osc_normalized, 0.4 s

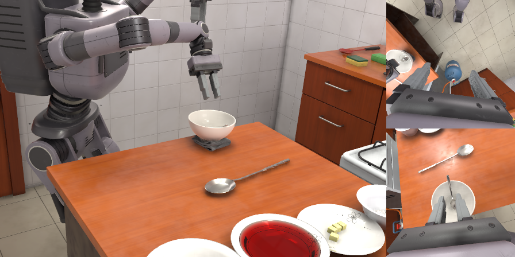R 518 -161 161, 38 -49 -79, -79 -61 0, 26. L 404 120 322, 0 0 -100, 0 100 0, 94. Camera 747 -1524 650, -19 90 -40, 97 22 5

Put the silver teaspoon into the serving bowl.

[-0.021, 0.022, 0.221, 0.224, 0.169, 0.005, -1.00, 0.000, 0.001, 0.000, 0.000, 0.000, 0.000, -1.00]
